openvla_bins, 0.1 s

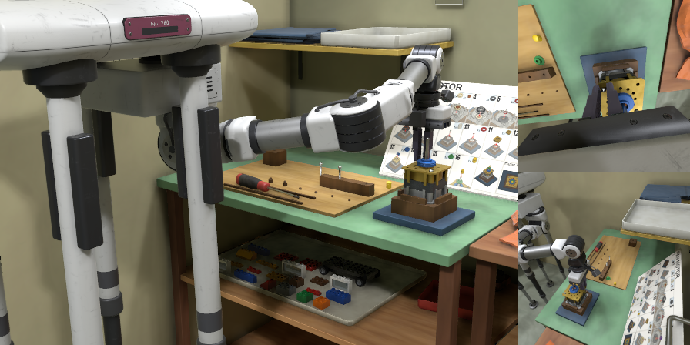R 382 -38 1553, 2 96 27, 79 15 -60, 12. Base. Camera 1309, -2 -96 -27

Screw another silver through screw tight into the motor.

128 128 128 128 128 128 0 128 128 128
